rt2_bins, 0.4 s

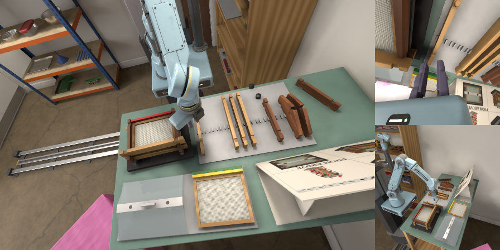R 499 102 129, 1 1 -100, -58 81 0, 18. Base. Camera 821 139 650, -51 -11 -86, 11 98 -19

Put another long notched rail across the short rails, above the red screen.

0 113 181 107 128 128 44 190 128 128 128
